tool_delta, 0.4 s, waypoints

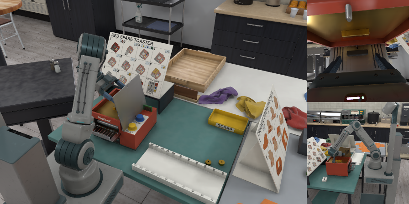R -158 692 1035, 80 46 -39, 44 0 90, 104. Base. Camera 913, 0 58 82, 100 0 0

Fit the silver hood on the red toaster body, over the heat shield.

R502499543500499500500 B500500500
